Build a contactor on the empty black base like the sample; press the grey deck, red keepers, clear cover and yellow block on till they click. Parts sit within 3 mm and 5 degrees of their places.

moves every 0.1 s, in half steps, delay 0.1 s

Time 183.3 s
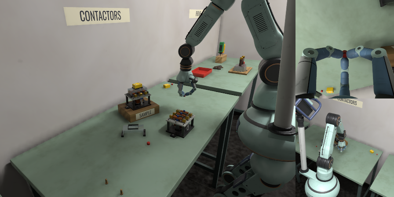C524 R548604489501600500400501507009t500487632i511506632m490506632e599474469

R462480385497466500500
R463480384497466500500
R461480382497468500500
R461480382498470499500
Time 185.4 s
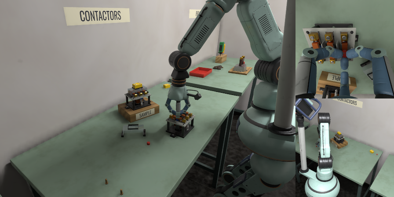C524 R532605437501600500408500461009t500487631i511506632m490505632e588477449

hold
hold
R502508501t500510493i488492491m510492491
R502514501t500514489i482489484m516489485
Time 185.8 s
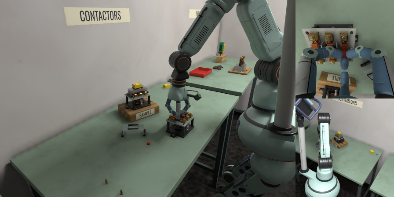C524 R532606437500600500408500461009t500487631i511506632m490505632e587477449

R500518503t500515489m517488485
R500520503
R500522503t500514491i480489484m519489484
hold
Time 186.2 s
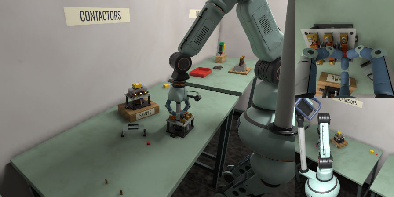C524 R532606437500600500408500461009t500487630i511506631m490506631e587478449

hold
R502514501
R502508501500500500500
R502502501
R502496501t500510493i485491488m515491488
Rt500503497i494497496m506497496
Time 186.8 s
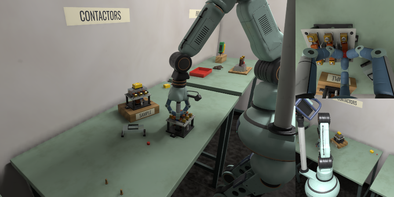C524 R532606437500600500408500462009t500488631i511506632m490506632e587477449

R499498502t500499499i501500499m499500499
Rt500497500i503502500m497502500
Rt500497500i503502500
Rm496502500
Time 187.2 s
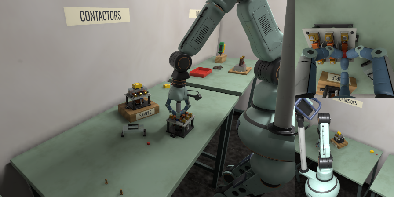C524 R532606437500600500408500461011t500486631i512506631m489506631e588477449

Rt500498501i502501501m497502501
Rt500498501i501501501
Ri501501501
hold
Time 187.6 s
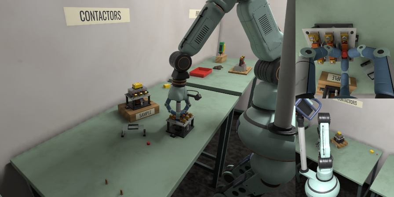C524 R532605437500600500408500461019t500482632i515508632m485509632e588477449

Rm499500500
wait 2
R500486500
R497474498t500499500i501501500m499501500
R483476489
R464486478i501501500
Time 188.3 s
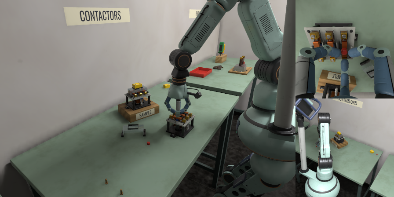C524 R531603437500600500408500461020t500482632i515509633m484509632e590476450

R442504463
R427520454
R413532446
R407538441
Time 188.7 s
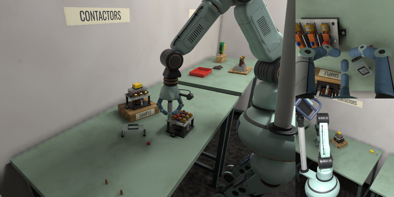C524 R520603430500600500408500461022t500481632i516510633m484509632e582481446

R413546443
R425552453
R450552470
R473550482
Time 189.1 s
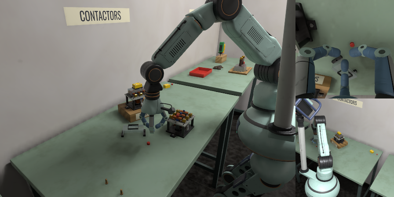C524 R501612418501600500408501461022t500481632i516510633m484509632e566496438

R488542493
R496532499
R500516500
R502506501
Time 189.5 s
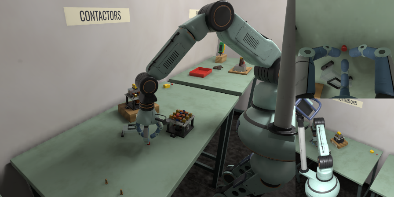C524 R497621416500600500408500461022t500481632i516510633m484509632e561503436

hold
R500500500
R500502500
R500510500500502500500
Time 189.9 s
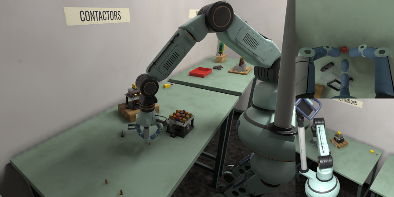C524 R498622416500600500408500461022t500481632i516510633m484509632e561503436

R500516503
R500518503
R500516500
R500514500
